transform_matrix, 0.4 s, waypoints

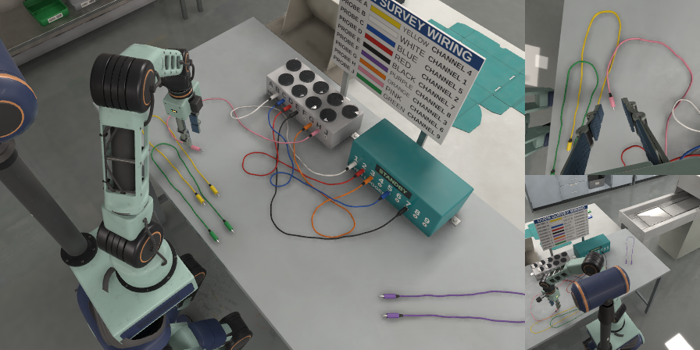R 345 271 73, 0 0 -100, 89 47 1, 43. Base. Camera -9 -526 1134, 33 43 -84, 78 -63 -2
matrix: -0.465 0.885 0.005 0.345 0.885 0.465 0.004 0.271 0.001 0.006 -1.000 0.073; gripper: 0.043
base: 0.000 0.000 0.000

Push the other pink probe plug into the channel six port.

matrix: -0.452 0.892 0.005 0.343 0.892 0.452 0.004 0.271 0.001 0.006 -1.000 0.047; gripper: 0.023
